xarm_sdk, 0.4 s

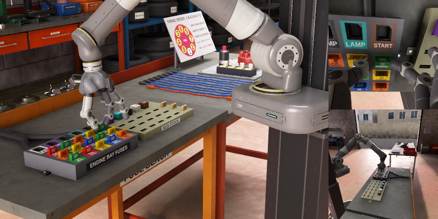R 423 -412 49, -7 7 -100, -92 -38 4, 30, tips 0 -28 175, 30 95 176, 0 24 177, -30 94 176. Base. Camera 1146 989 563, -55 -79 -29, -82 58 -2
arm.set_servo_cartesian([423.1, -411.9, 48.9, 177.8, 4.9, -67.8])
arm.set_gripper_position(165)
arm.move_thumb(0.0, -28.4, 175.1)
arm.move_index(30.3, 95.1, 176.2)
arm.move_middle(0.0, 24.5, 177.2)
arm.move_ring(-30.3, 94.4, 175.9)
base.move(0.0, 0.0, 0.0)

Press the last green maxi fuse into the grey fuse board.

arm.set_servo_cartesian([423.2, -412.0, 67.2, 177.8, 1.3, -67.8])
arm.set_gripper_position(170)
arm.move_thumb(0.0, -28.3, 175.0)
arm.move_index(30.3, 100.8, 173.3)
arm.move_middle(0.0, 25.4, 177.2)
arm.move_ring(-30.3, 100.6, 173.1)
